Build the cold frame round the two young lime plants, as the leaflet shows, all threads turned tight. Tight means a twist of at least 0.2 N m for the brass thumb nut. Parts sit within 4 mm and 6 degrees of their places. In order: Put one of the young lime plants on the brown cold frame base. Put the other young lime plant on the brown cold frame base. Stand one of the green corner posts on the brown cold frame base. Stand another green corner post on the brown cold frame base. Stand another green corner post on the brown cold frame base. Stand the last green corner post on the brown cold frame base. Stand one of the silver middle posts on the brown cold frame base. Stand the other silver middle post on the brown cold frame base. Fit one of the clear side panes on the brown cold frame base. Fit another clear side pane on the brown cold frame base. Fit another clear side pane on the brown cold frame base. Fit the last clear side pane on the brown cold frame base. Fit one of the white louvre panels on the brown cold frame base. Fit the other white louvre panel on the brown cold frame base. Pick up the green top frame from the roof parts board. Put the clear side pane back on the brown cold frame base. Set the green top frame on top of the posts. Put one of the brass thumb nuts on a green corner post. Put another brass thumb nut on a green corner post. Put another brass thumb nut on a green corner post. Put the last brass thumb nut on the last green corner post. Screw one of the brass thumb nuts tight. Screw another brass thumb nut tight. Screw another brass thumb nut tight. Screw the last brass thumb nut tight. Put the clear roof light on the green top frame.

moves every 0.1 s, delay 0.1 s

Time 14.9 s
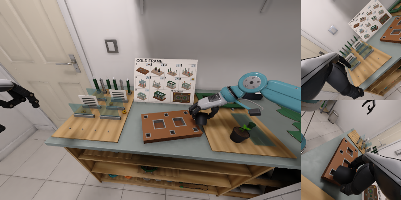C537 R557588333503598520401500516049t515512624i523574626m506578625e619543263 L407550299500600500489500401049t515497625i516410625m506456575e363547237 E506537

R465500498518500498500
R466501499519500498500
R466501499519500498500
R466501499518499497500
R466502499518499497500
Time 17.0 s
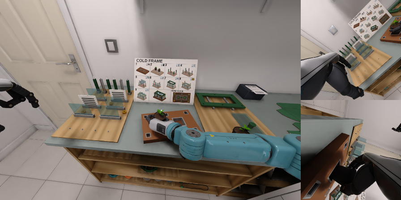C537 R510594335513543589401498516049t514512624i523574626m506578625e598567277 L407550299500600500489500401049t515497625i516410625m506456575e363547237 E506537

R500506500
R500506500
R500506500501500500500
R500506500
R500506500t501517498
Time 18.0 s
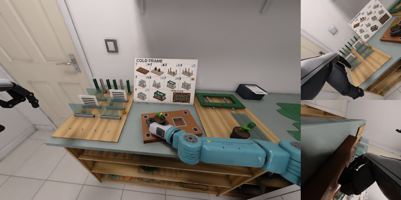C537 R510600335514541590401499516049t515512624i523574626m506578625e597572275 L407550299500600500489500401049t515497625i516410625m506456575e363547237 E506537

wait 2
R500499500t501510499i500495499m500495499 Li500502500
R500498500t500501500i500499500m500499500 Lt500494500i500508500m500500499
Rt500499500i500501500m500501500 Lt500498500i500503500m500500499
R500498501t500499500i500502500m500502500 Lt500496500i500504500m499500500
Rt500499500i500503500m500502500 Lt500496500m500500501
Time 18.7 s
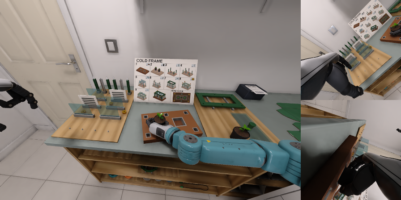C537 R510600335514541590401499516052t515510624i524575626m507579625e597572275 L407550299500600500489500401044t516494625i516415625m506456574e363547237 E506537

R500498500t500498500i500503500m500503500 Li500505500
Rt500493500i500511500m500507500 Lt500496500
R500497500t500498500i500506500m500503500 Lt500496500i500505500
R500491500t500495500i500509500m500506500
R500481500t500495500i500508500m500507500 Lt500497500i500505500
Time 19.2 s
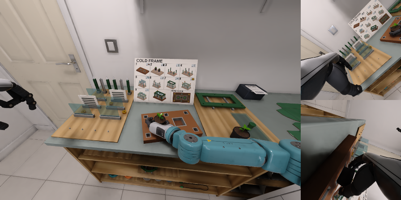C537 R510599335514541590401499516064t515505624i524584626m507585625e598571275 L407550299500600500489500401036t515489625i516420625m506456575e363547237 E506537

R501468500t500496500m500507500e502477508 Lt500497500
R503460500499500500500 Lt500496500
R513465498495500500500 Lt500496500
R525475495491499501500 Li500503500m500500499
R538486493486499501500 Lt500490499i500510499m500500497
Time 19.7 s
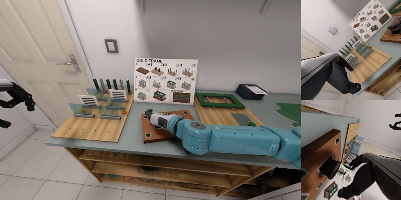C537 R511586335514542590401499515076t515501624i524592626m507592625e601560278 L407550299500600500489500401029t515485625i516425625m506456575e363547237 E506537

R547494492483499501500 Lt500498500i500501500m500500499
R551497492482499502500 Li500496500m500500501
R552498492481499502500e534469462
R552498492481499502500 Lt500502500
R552498493481499502500
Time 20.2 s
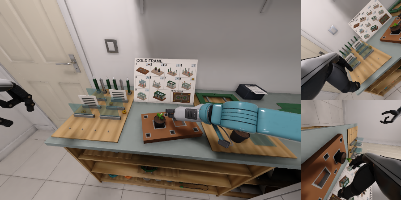C537 R535581330510567573401501513076t515501624i524592626m507592625e619545262 L407550299500600500489500401025t515480624i516426625m506456574e363547237 E506537

R552499493481499502500
R552499493481499502500
R552499493481499502500
R552499492481499502500
R552500492483498501500
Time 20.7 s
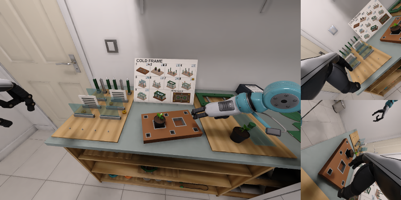C537 R560581325506586550401501511076t515501624i524592626m507592625e628539246 L407550299500600500489500401026t515482624i516425625m506456574e363547237 E506537

R553501492485499501500
R553503492485499501500e502498494
R552504492485499501500
R547506494483499500500
R539508495482499500500
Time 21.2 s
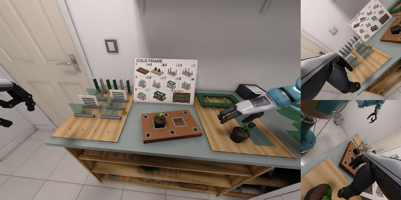C537 R589581319501598522400499508076t515501624i524592626m507592625e630539242 L407550299500600500489500401026t515482624i516425625m506456574e363547237 E506537

R526510497485499500500
R514511498490499500500
R506508499
R502504500498500499500
hold
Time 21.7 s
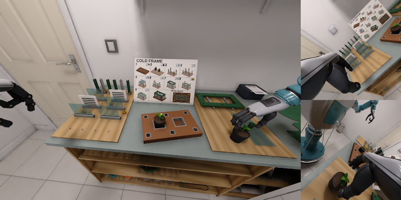C537 R601585316499600501400499506076t515501624i524592626m507592625e627540248 L407550299500600500489500401026t515482624i516425625m506456574e363547237 E506537

hold
hold
hold
R500506500
R500513501
R501520500
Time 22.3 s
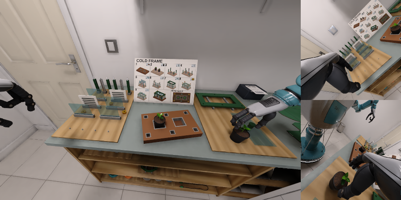C537 R601586317500600500400500507076t515501624i524592626m507592625e627541249 L407550299500600500489500401026t515482624i516425625m506456574e363547237 E506537

R500523500t500502500i500499500m500497500
R500521500t500505500i500496500m500495500
R500515500m500495500
R500508500t500505500i500496500m500495500
Rt500504500i500496500m500495500
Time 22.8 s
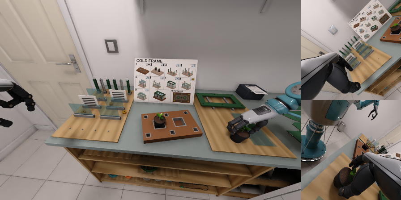C537 R601596317500600500400500507069t515505624i524589626m507588625e627544249 L407550299500600500489500401026t515482624i516425625m506456574e363547237 E506537

Rt500504500i500496500m500495500
Rt500504500i500496500m500495500
Rt500504500i500496500m500495500
R500500500t500499500i500496500m500495500
Ri500495500m499500500
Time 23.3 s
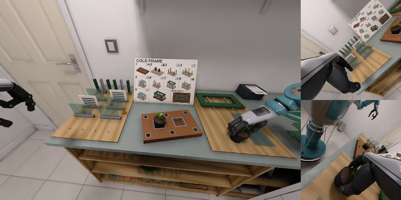C537 R601597317500600500400500507057t515509624i524583626m507581625e627544249 L407550299500600500489500401026t515482624i516425625m506456574e363547237 E506537

Ri500495500m500501500
Ri500495500
Rt500504500i500499500m500497500
Rt501511500i500497499m500494499
Rt501517499i499494499m500492498
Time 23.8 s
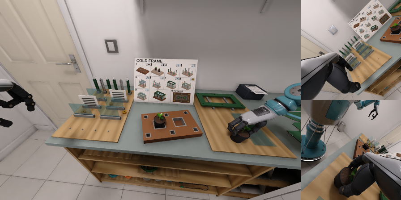C537 R601597317500600500400500507057t515508624i524578626m506580626e627544249 L407550299500600500489500401026t515482624i516425625m506456574e363547237 E506537

Rt501517499i499492499m500493498
R499495500t501517498i499491499m500491498
R498486501e500492500
R490478504
R476475509t500517498
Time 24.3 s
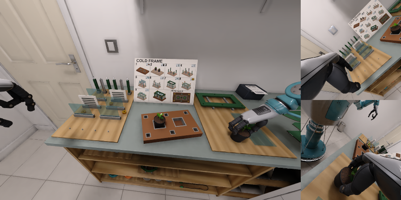C537 R601594317500600500400500507053t516510624i524578625m506578625e627543249 L407550299500600500489500401026t515482624i516425625m506456574e363547237 E506537

R462480513
R453490516
R449496518e485496526
R448499519e483496526
R449499518e481497527
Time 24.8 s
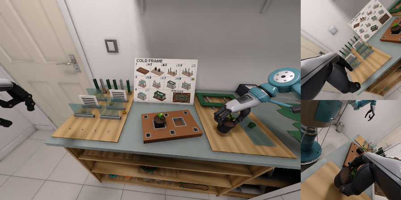C537 R581587324500600500400500507053t515510624i524578625m506578625e622540257 L407550299500600500489500401026t515482624i516425625m506456574e363547237 E506537

R449501518e479498527
R449500518e476498528
R449500518e473498528
R449500518e471499527
R452501517e469498526
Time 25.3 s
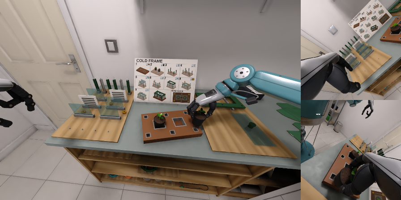C537 R554587334500600500400500507053t515510624i524578625m506578625e610538272 L407550299500600500489500401026t515482624i516425625m506456574e363547237 E506537

R462505514
R477510508
R491512503
R498507501
hold
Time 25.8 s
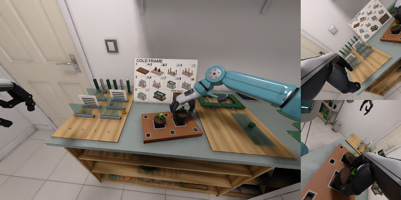C537 R538590340500600500400500507053t515510624i524578625m506578625e599540281 L407550299500600500489500401026t515482624i516425625m506456574e363547237 E506537

hold
hold
R500501500
R499504500499500500500
R499509500
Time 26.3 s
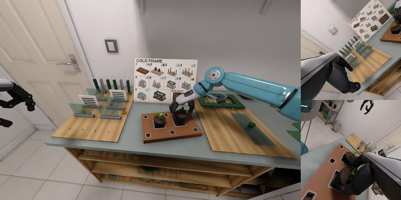C537 R538591340500600500400500507053t515510624i524578625m506578625e599540281 L407550299500600500489500401026t515482624i516425625m506456574e363547237 E506537

R499512499
R500513499
R500511500
R500507500
R500503500
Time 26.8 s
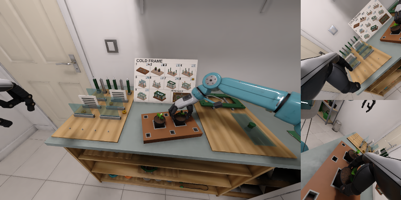C537 R537597340500600499400500507053t515510624i524578625m506578625e599543281 L407550299500600500489500401026t515482624i516425625m506456574e363547237 E506537

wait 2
R500499500t501509500i499496500m500496500
Rt500499500i500499500m500499500
R500498500i500501500m500501500
Rt500499500i500502500m500502500
R500498500t500499500i500502500m500502500
R500497500t500498500i500503500m500503500
